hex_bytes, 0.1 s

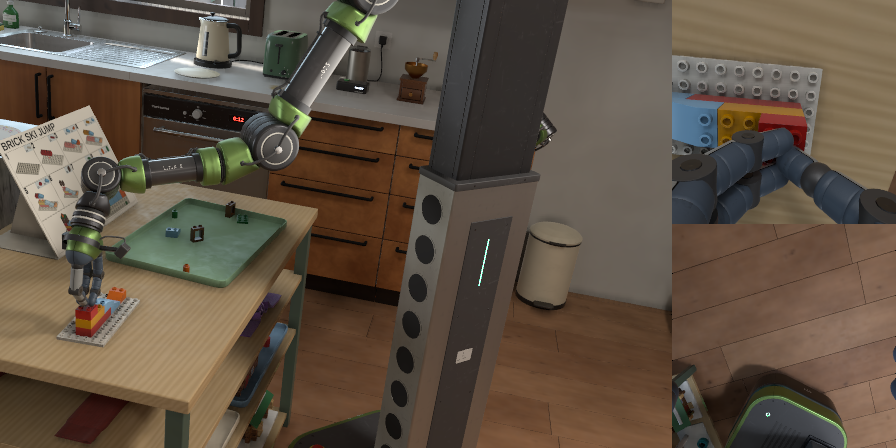R 609 715 2170, 3 100 7, 92 0 -39, 126, tips 0 -75 146, 12 74 147, -12 74 147. L -407 730 1271, 0 100 0, -13 0 -99, 0, tips 0 4 144, 12 -3 146, -12 -3 146. Base. Camera 814, 4 38 93, 99 -12 0

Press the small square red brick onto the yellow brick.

8048048038008008000008008008008008008008008008008007FD820800800800FFF8007F97F18008177FF800800800800800800
